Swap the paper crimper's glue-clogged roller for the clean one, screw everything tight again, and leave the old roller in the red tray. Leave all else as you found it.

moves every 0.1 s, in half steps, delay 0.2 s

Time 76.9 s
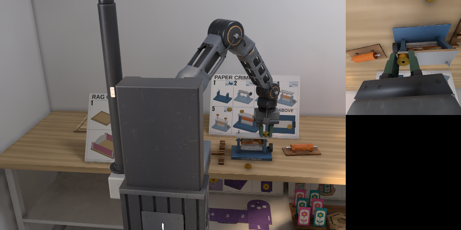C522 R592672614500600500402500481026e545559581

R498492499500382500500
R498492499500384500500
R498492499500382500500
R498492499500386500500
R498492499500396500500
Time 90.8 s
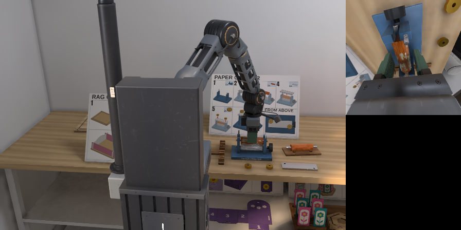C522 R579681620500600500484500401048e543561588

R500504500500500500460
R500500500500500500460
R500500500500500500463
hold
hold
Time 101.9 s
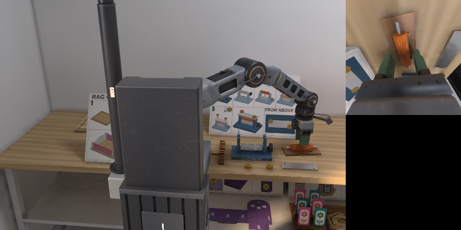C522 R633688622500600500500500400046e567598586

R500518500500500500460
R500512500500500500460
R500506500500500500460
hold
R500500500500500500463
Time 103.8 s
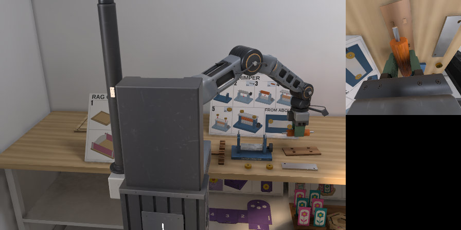C522 R624672622501600500496500400029e560579585

R405452496499506502500
R399464497499506502500
R394476497500508503500
R394488497502508501500
R402504497500506500500
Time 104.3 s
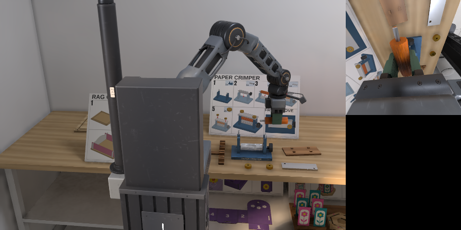C522 R597660621500600500489500401029e543558581

R413520496499506502500
R445528499
R473530500
R492522501
R498514499
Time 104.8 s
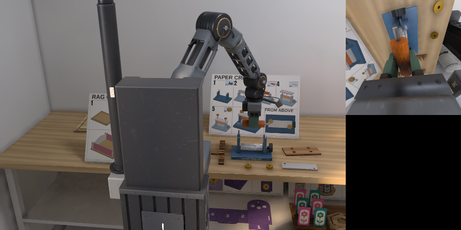C522 R579665620500600500485500401029e535553581

R500506500
R500502500
hold
hold
R500514500
R500528500
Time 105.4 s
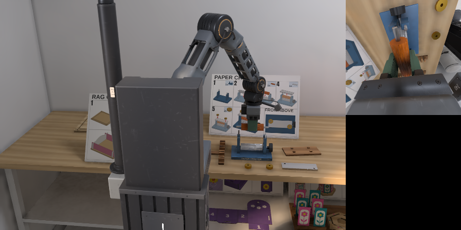C522 R579667620500600500485500401029e536554582

R500538500
R498542499
R498538499
R500528500
R500522500
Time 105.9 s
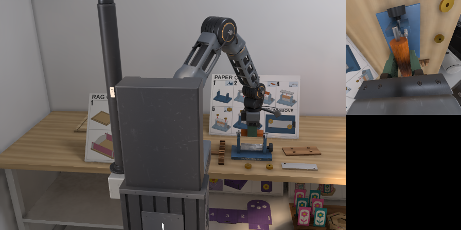C522 R578676620500600500485500401029e541559586

R500522500
R500518500
R500514500
hold
R500502500
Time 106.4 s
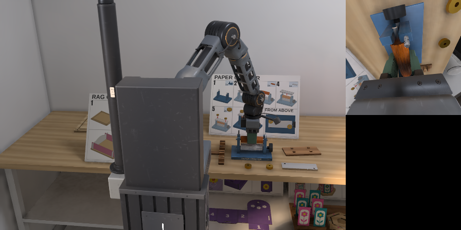C522 R578682620500600500485500401029e543562588

R500502500
R500502500500502500500
hold
hold
hold
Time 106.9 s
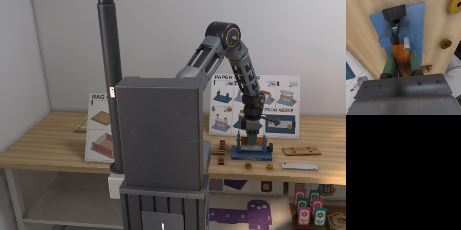C522 R578683620500600500484500401029e543562588

R500502500500500500517
hold
hold
hold
hold
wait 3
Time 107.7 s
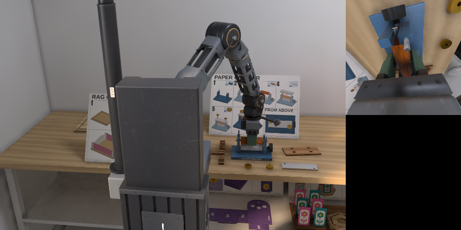C522 R578683620500600500484500401046e543562588

R500490500
R500474500
R500454500500500500514
R500432500
R511430491
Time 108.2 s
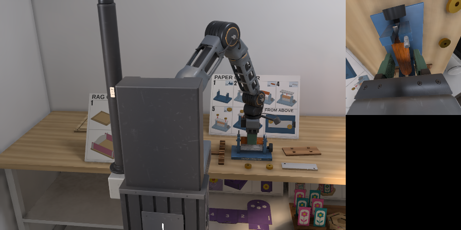C522 R578679620500600500484500401046e541559586

R531446477
R553464461
R570478447
R581492441
R584504441
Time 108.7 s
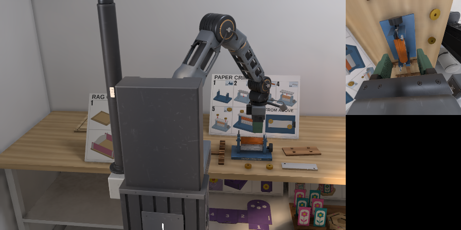C522 R587664613500600500484500401060e540554578

R581514441
R580526439
R576542444
R569556451
R554568462
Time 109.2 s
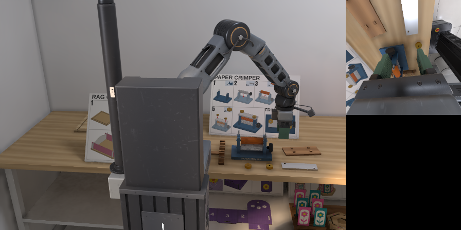C522 R610668597499600500484500401060e554563572

R536578473
R522570484
R508550494
R501530498
R500518500
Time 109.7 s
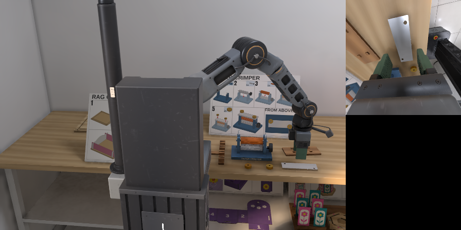C522 R621686589499600500484500401060e565576571

R500510500
R500506500
hold
hold
hold
